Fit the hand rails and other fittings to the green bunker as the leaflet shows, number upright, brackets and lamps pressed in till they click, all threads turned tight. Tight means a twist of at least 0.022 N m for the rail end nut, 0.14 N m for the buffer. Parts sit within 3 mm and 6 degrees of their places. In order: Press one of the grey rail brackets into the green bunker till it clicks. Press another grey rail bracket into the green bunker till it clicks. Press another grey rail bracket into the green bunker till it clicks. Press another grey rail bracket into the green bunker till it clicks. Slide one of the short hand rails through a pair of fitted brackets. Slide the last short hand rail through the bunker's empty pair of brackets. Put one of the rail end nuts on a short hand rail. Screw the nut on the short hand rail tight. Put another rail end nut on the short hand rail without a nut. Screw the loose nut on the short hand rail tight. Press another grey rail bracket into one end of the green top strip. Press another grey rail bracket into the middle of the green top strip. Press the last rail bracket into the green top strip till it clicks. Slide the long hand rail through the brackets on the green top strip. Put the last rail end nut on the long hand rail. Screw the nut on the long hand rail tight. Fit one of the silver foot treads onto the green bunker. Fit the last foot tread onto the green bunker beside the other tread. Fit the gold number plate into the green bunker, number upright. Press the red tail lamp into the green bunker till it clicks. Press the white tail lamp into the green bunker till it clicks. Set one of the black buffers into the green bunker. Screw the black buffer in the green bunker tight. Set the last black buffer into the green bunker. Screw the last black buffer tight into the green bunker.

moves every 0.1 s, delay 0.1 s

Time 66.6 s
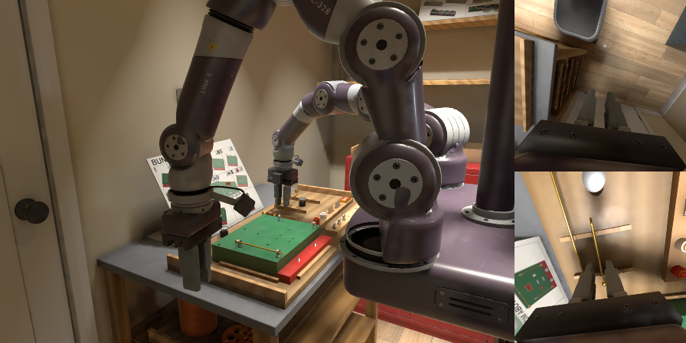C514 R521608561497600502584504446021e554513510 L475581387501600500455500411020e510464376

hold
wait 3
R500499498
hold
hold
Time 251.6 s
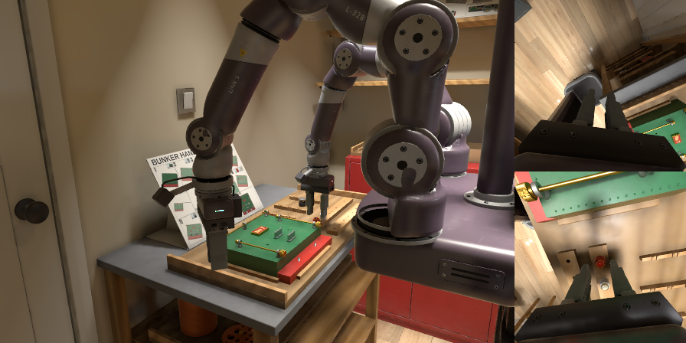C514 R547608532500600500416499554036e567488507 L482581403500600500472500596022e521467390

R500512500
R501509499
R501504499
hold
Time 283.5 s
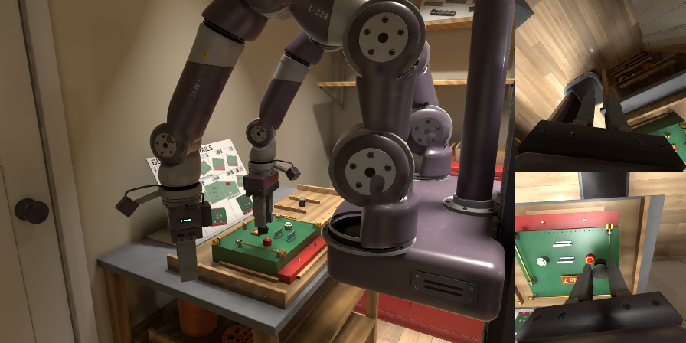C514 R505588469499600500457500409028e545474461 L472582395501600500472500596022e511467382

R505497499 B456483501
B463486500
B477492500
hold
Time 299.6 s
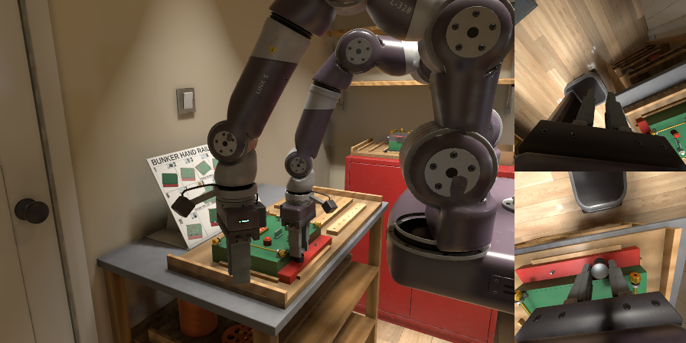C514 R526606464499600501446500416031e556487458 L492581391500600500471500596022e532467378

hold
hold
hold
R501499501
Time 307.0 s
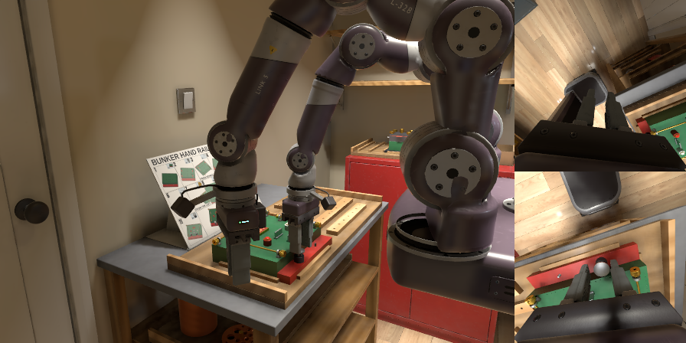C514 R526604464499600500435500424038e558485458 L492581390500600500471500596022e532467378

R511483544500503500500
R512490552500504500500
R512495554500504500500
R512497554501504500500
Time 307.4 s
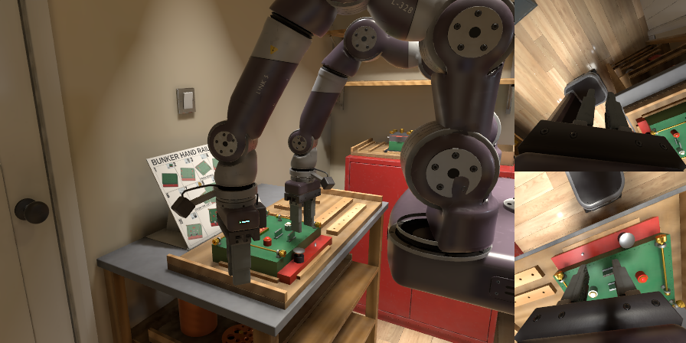C514 R530596484499600500430499428044e563480468 L492581390500600500471500596022e532467378

R513497554501504500500
R513497554501503500500
R513497555501503500500
R512497555501504499500
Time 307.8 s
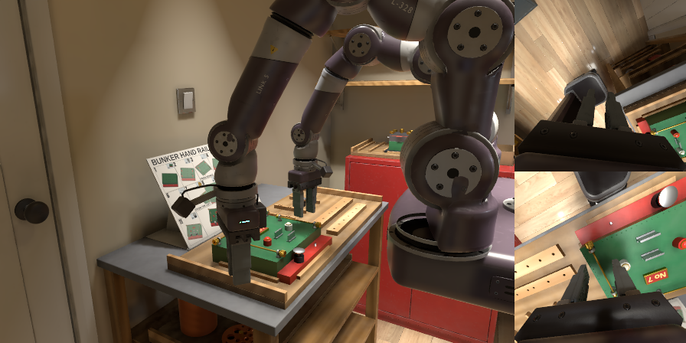C514 R534595508499600500427499432044e568482481 L492581390500600500471500596022e532467378

R512497555501504499500
R513497554501504500500
R512497551501504500500
R510497545501503500500
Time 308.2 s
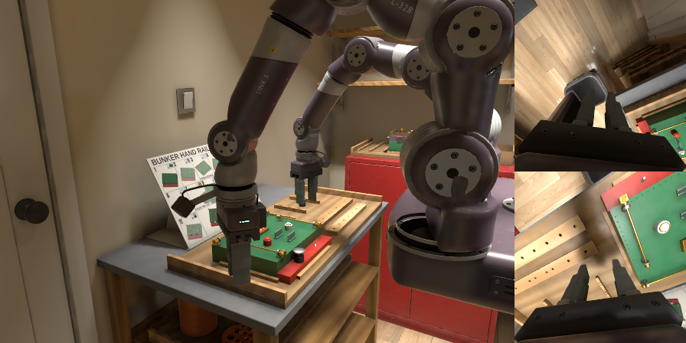C514 R538594531499600499423499437044e571487494 L492581390500600500471500596022e532467378

R508497534502502500500
R506498523
R504499512501501500500
hold
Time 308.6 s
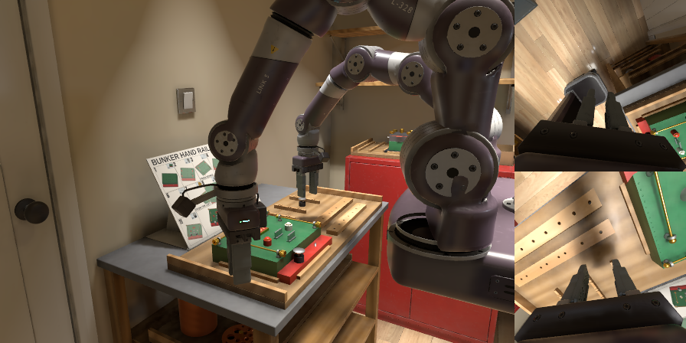C514 R541594545499600500421500439044e574492501 L492581391500600500471500596022e532467378

R500499500
hold
hold
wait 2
R499499498
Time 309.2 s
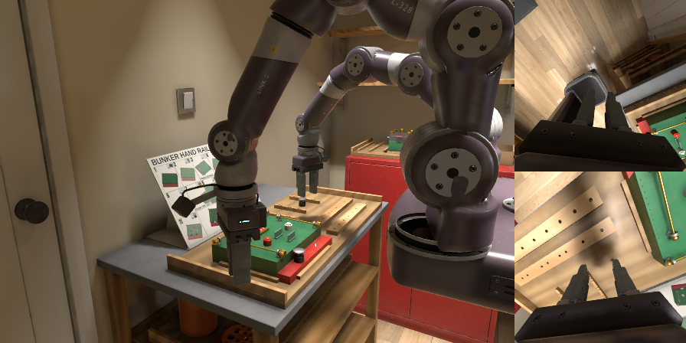C514 R541593545499600501421500439044e574492502 L492581391500600500471500596022e532467378

hold
hold
hold
B502496500
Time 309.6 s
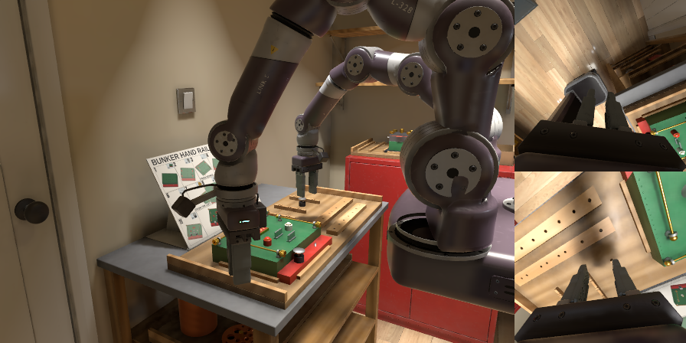C514 R541593545499600501421500439044e574492501 L492581390500600500471500596022e532467378

B507486500
B513472499
B519460499
B523453498
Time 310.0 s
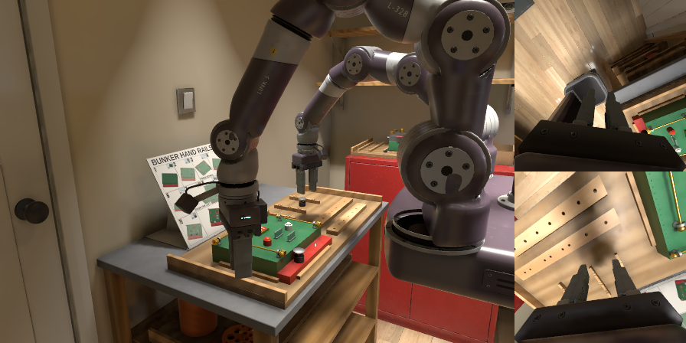C514 R541593550499600502421501439044e574493508 L493581395500600501471499596022e532467384

B524451498
B522456499
B517466499
B510480499
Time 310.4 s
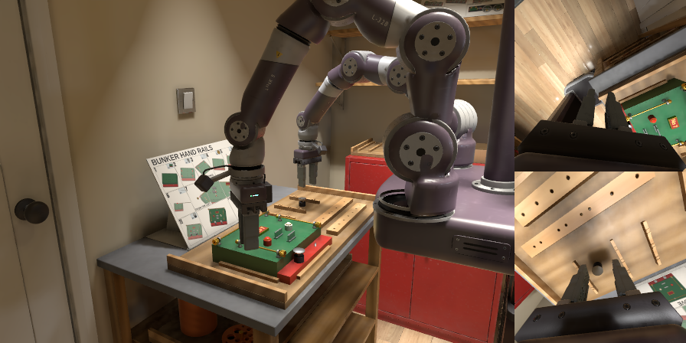C514 R545594577499600500420499440044e578493530 L496581423500600499472501596022e535467407

hold
hold
hold
hold
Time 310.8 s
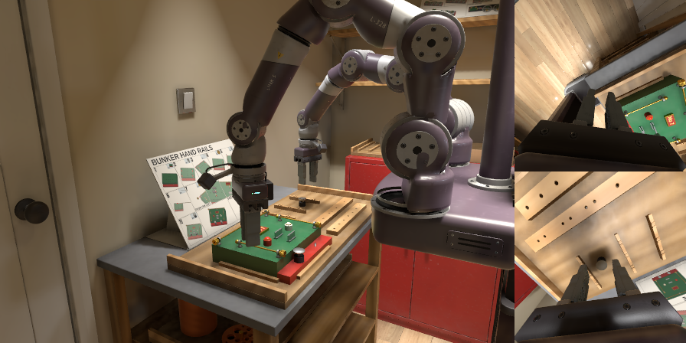C514 R546593579499600501420500440044e579492536 L496581425500600500472500596022e536467412

hold
hold
hold
hold
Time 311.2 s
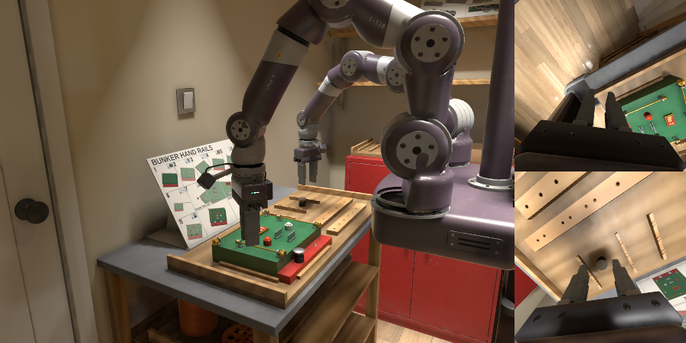C514 R546594580499600501420500440044e578493536 L496581426500600500472500596022e536467413

R498506502
R496514506
R494522510
R493525512
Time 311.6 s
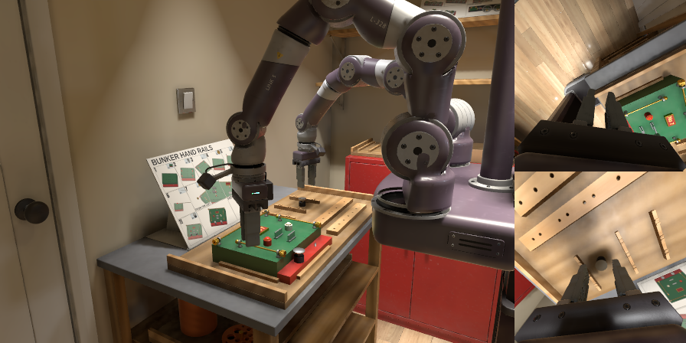C514 R544598582499600501420500440044e577496538 L496581426500600500472500596022e536467413

R495519508
R499510502
R500504499
hold
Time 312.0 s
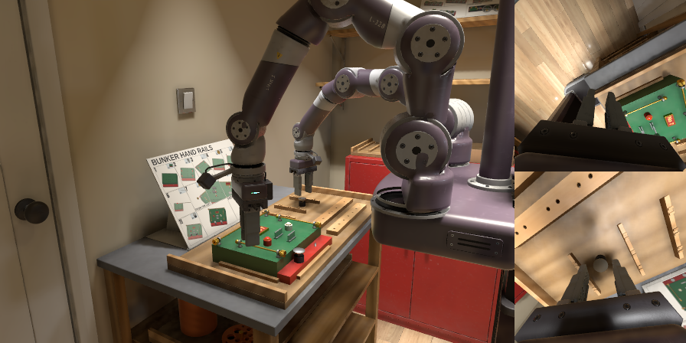C514 R542605585499600500420500440044e575504541 L496581426500600500472500596022e536467413

R500500499
hold
hold
hold
hold
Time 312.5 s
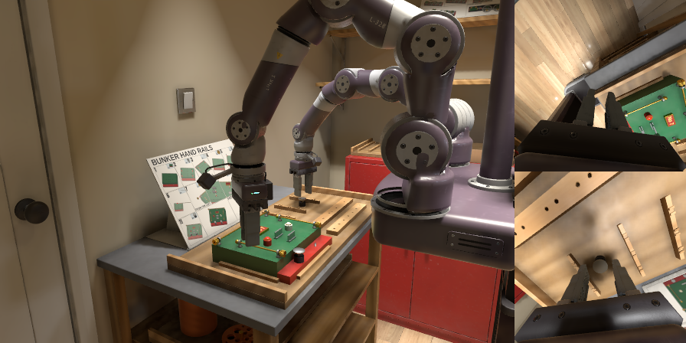C514 R542606584499600501420500440044e575505541 L496581426500600500472500596022e536467413

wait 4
R501504500
R501508500
R501511500
R500511499
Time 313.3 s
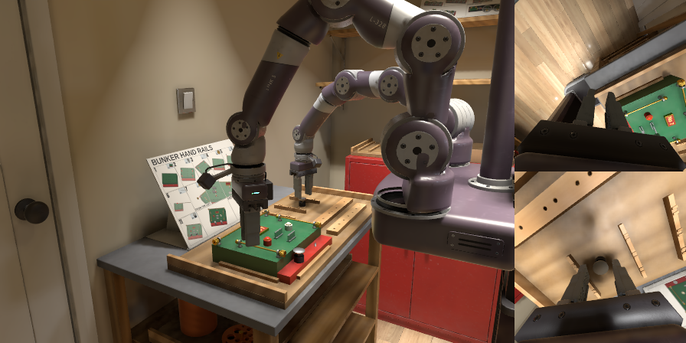C514 R542608585499600501420500440044e575506541 L496581426500600500472500596022e536467413

R500507499
R501503499
hold
hold
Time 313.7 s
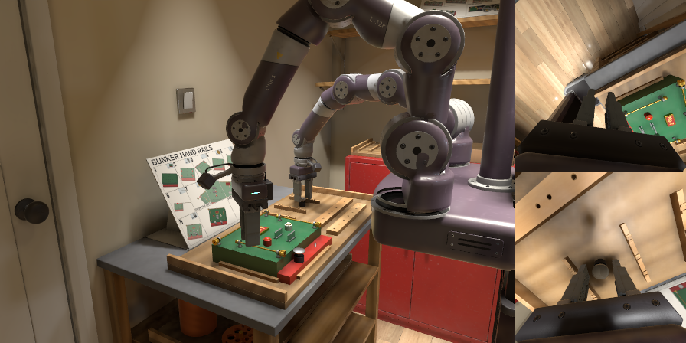C514 R542611585499600501420500440044e574509542 L496581426500600500472500596022e536467413

R500499499500500500460
R500499499500500500460
R500499500500500500461
hold
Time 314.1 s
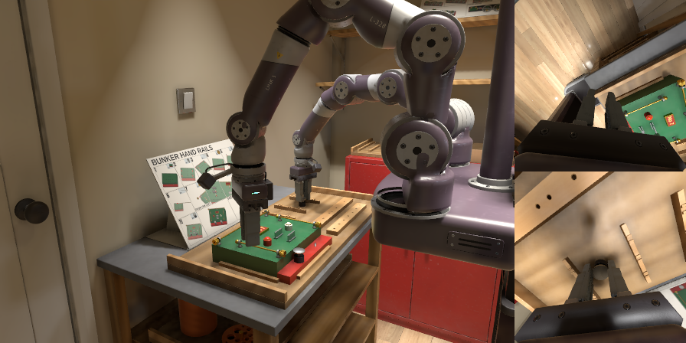C514 R542612585499600501420500440029e574509542 L496581426500600500472500596022e536467413

R501497499
R501491495501499500500
R500484489501498500500
R499480472500496500500
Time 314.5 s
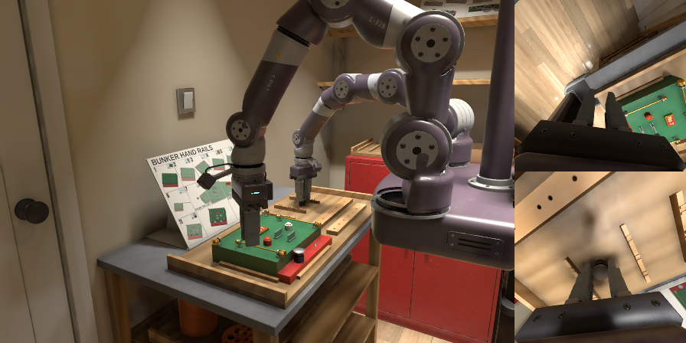C514 R542610584499600501420500439028e575508541 L496581426500600500472500596022e536467413

R498480455499494500500
R497483446499493499500
R497486444499493499500
R498487443499493500500
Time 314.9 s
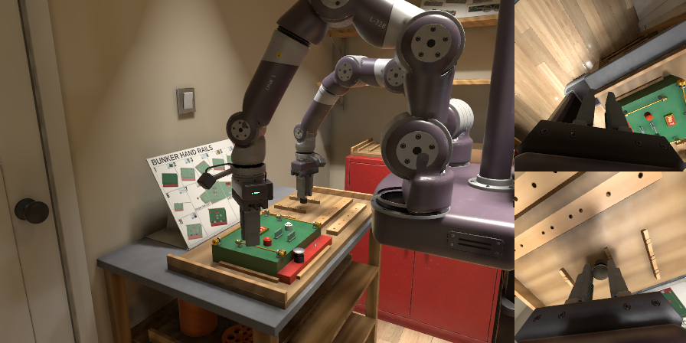C514 R542604571499600502425500434028e574495532 L496581426500600500472500596022e536467413

R498488443499493500500
R498488444499493500500
R498488444499492500500
R497487444499492500500
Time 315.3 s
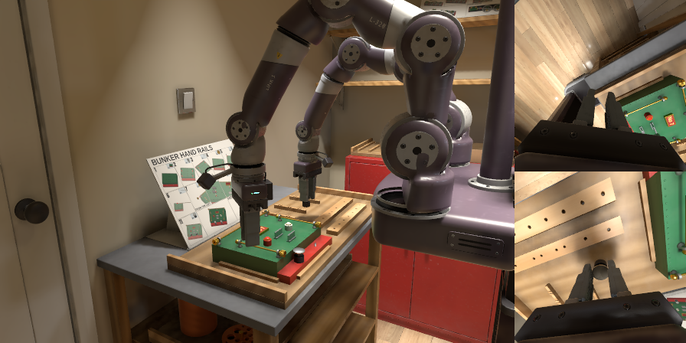C514 R541598544499600502433501426028e573484518 L496581426500600500472500596022e536467413

R497488443499493500500
R498488443499493500500
R498489444499492500500
R498493444499492500500
